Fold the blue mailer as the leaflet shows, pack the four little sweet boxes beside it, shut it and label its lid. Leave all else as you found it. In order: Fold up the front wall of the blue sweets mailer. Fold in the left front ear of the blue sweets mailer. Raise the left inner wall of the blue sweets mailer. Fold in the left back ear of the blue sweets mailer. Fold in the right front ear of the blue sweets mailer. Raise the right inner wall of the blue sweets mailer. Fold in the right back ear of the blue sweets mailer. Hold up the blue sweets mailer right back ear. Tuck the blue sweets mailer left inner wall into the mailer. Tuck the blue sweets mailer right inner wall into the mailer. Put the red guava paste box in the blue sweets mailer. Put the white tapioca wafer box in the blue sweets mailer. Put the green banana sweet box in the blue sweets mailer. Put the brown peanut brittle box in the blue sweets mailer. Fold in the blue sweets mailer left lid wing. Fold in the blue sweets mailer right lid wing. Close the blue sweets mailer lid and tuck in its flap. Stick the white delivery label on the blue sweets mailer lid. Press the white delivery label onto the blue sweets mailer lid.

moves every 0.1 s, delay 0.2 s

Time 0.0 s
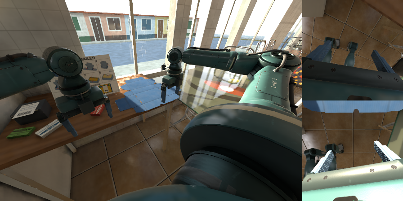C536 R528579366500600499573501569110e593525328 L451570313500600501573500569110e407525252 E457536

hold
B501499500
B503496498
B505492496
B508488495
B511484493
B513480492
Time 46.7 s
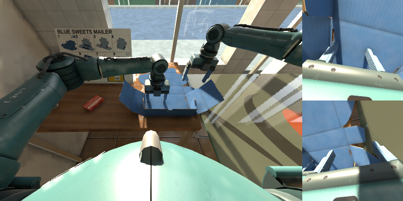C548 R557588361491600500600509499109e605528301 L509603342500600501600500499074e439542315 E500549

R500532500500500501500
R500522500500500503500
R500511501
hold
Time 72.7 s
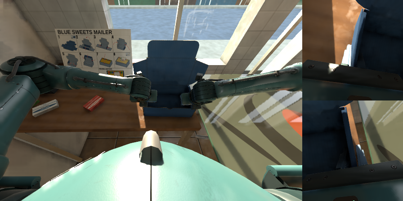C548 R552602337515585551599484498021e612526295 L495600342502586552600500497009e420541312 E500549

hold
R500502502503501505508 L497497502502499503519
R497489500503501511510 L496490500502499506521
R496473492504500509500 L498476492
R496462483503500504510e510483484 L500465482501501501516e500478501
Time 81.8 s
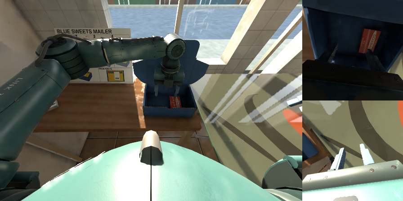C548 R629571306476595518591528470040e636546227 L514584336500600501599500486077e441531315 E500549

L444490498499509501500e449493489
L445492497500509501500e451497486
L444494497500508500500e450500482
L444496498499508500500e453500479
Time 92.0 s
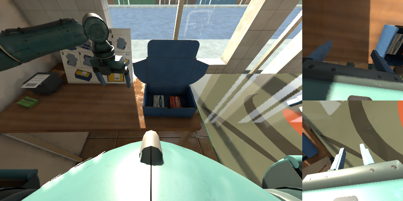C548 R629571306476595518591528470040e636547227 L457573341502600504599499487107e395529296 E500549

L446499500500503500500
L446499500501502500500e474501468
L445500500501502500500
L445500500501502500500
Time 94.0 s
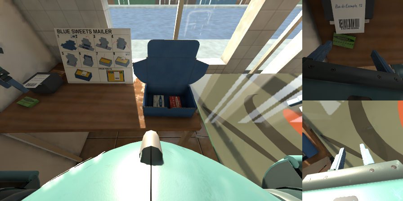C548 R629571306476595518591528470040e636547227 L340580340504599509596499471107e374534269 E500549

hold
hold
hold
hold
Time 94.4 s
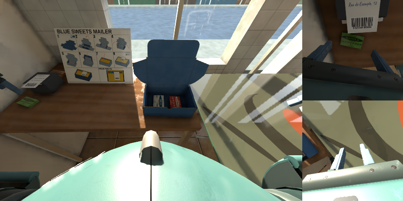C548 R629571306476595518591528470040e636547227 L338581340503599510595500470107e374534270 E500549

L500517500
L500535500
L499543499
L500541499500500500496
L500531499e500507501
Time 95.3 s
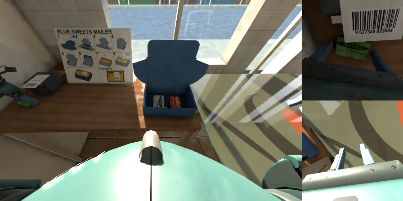C548 R629571306476595518591528470040e636547227 L337602340503599510595500470103e374541270 E500549

L500499500500500500470
hold
hold
hold
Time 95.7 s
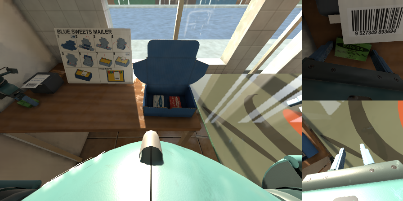C548 R629571306476595518591528470040e636547227 L337603340503599510595500470096e374541270 E500549

hold
hold
L500498500
L500490500
L503482500
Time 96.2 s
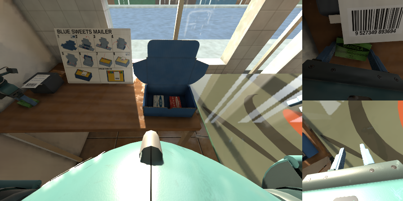C548 R629571306476595518591528470040e636547227 L337603340503599510595500470084e374541270 E500549

L521483500500499500500
L540490498500498500500
L551494497500498499500
L554493496500498499500
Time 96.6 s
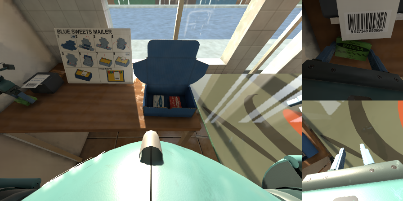C548 R629571306476595518591528470040e636547227 L343597340502599510596501471084e372539264 E500549

L555493497500497499500
L555493498
L556493498499498499500
L556492498499497499500e500496504
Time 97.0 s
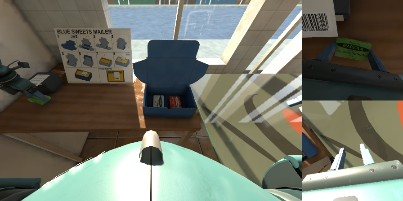C548 R629571306476595518591528470040e636547227 L366594339502599511597501475084e370539258 E500549

L556492499e501496507
L555492499500498500500e502498511
L555493499500498500500e504499515
L555492500500497499500e506498519
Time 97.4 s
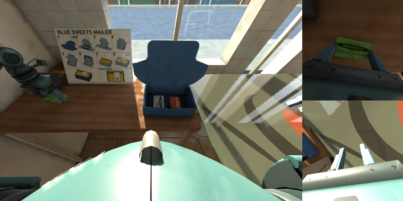C548 R629571306476595518591528470040e636547227 L389591338502599510597500478084e370538260 E500549

L555492500e509498522
L555492500500498499500e511496525
L554492499500498500500
L554492499500498500500
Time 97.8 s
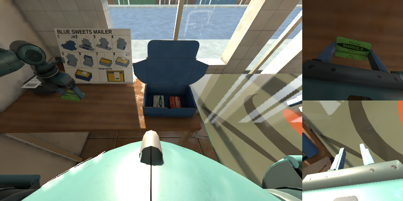C548 R629571306476595518591528470040e636547227 L413587338502599511598500481084e374536269 E500549

L555492500500497500500
L555493501
L555493500500498499500
L554493500500498499500e528493533
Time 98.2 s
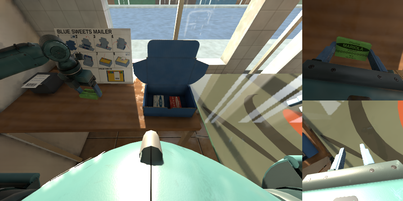C548 R629571306476595518591528470040e636547227 L436584338501599511599501485084e382535283 E500549

L554494500500498500500e533492534
L554494501500497500500e535493532
L555495501e540494531
L555495500500498499500
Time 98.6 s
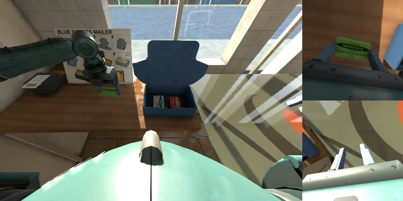C548 R629571306476595518591528470040e636547227 L460582338501599510599501488084e396533298 E500549

L555496500500498499500
L555496500500498500500
L555497500500498500500
L555497500501497500500
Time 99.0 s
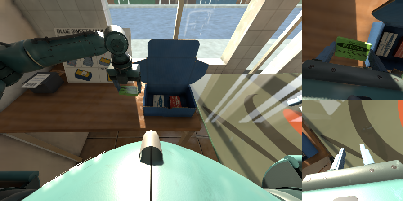C548 R629571306476595518591528470040e636547227 L483579338501599510600500492084e415531309 E500549

L555498500501497499500e551494512
L554499499
L537500499500499499500
hold
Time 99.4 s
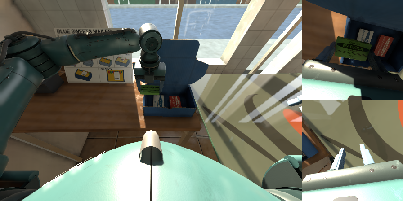C548 R629571306476596518591528470040e636547227 L507578338500599510600500496084e436529314 E500549

L501500501
hold
L500501500
L499512499
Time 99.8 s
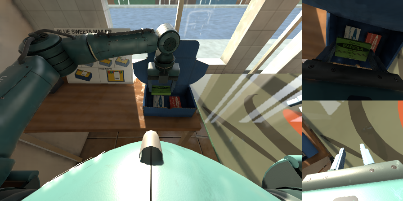C548 R629571306476595518591528470040e636547227 L514578338501599510600500496084e440529315 E500549

L499526499
L499534499
L500535499
L500530499
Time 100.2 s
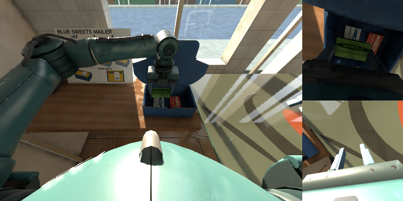C548 R629571306476595518591528470040e636547227 L513586338501599510600500496084e440534315 E500549

L500523499501500500513
L500513499e500502500
L500505500500500500500
hold
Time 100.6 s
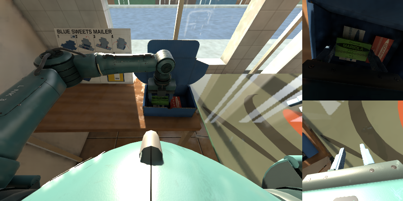C548 R629571306476595518591528470040e636547227 L513598337500599511600500496088e440539315 E500549

L500499500
L500483500
L499464501500499500480
L486458501500495500500
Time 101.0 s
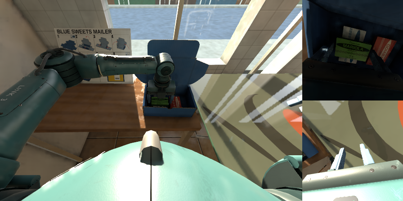C548 R629571306476595518591528470040e636547227 L513597337500599510600500496097e440537315 E500549

L470463500499490500500
L456473500499487500500
L451481500499486500500e457491490
L448488500499485499500e453494486
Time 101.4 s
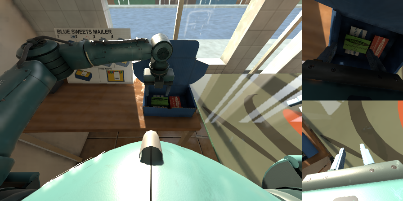C548 R629571306476595518591528470040e636547227 L505581337500599510600499506077e429530313 E500549

L447492500499485499500e454495483
L447495500499486500500
L447497500499486500500
L447499500499486500500
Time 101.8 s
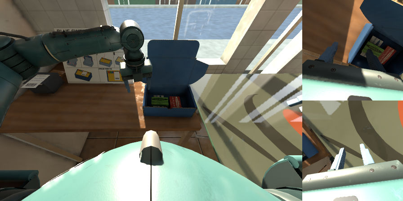C548 R629571306476595518591528470040e636547227 L483576337499600509596498527077e410529306 E500549

L446500501499486500500
L447501501499486500500
L447502500499486500500
L447503500499486500500e470503470
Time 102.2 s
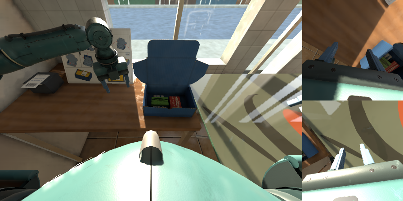C548 R629571306476595518591528470040e636547227 L460575338499600508588498547077e393531295 E500549

L446503500499486500500e473500469
L447502501499486499500
L447502501499486499500
L446503501499486500500
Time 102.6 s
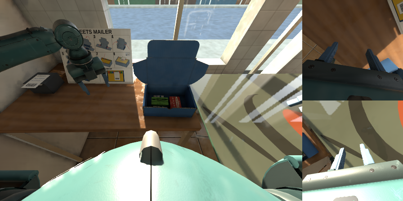C548 R629571306476595518591528470040e636547227 L437576338498600506577498564077e382532282 E500549

L446504500499486500500
L447503500499486500500
L447503501499486500500
L447503501499486500500
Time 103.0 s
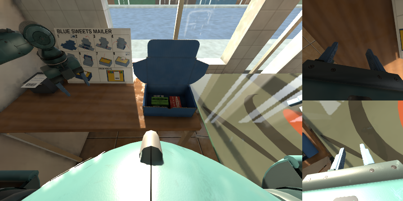C548 R629571306476595518591528470040e636547227 L414578338499600504562498579077e375534271 E500549

L447503501499486500500
L447502500500486500500e495499486
L447502500500486500500e496498490
L446501501499486500500e498500493
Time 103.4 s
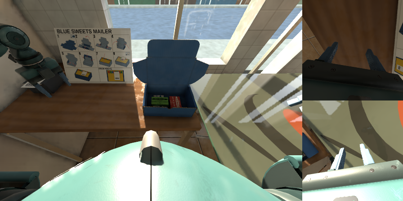C548 R629571306476595518591528470040e636547227 L391579338499600502544498590077e372535264 E500549

L447501501499486500500e500500499
L447500501499486500500e501500502
L447498501500486500500e503497506
L447498501500486500500
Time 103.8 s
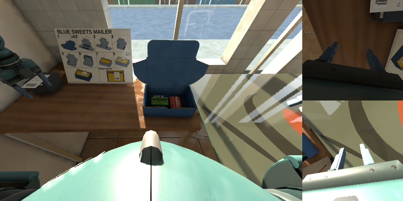C548 R629571306476595518591528470040e636547227 L368579338499600501524499597077e372535263 E500549

L448496502500486500500
L465497501499491501500
L486499501
L498500501500500501500
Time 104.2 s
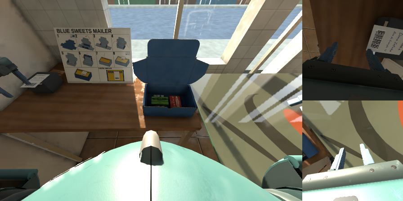C548 R629570306476595518591528470040e636547228 L346578338501600500504500600077e374533269 E500549

L500500501
hold
hold
B501502498
B504507494
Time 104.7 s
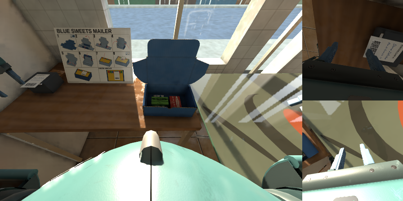C548 R629570306476595518591528470040e636547228 L345578338500600500504500600077e374533270 E500549

B507513490
B510519485
B513524481
B516529478
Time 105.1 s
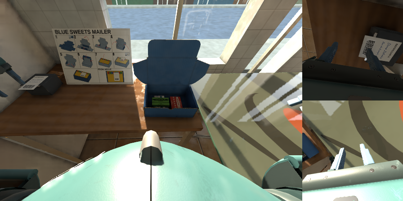C548 R629570306476595518591528470040e636547228 L345578338500600500504500600077e374533270 E500549

B517532475
B519534473
B520535471
B520535471
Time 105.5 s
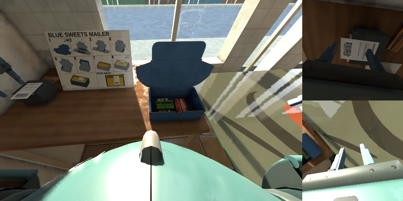C548 R629570306476595518591528470040e636547228 L345578339500600500504500600077e374533270 E500549

B520535472
B519534473
B517531475
B515527478
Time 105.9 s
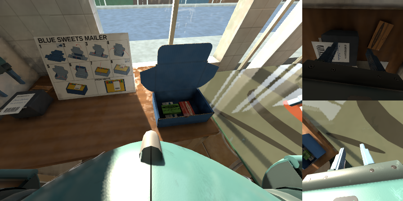C548 R629570306476595518591528470040e636547227 L345578338500600500504500600077e374533270 E500549

B513523482
B510518485
B507513489
B503507494
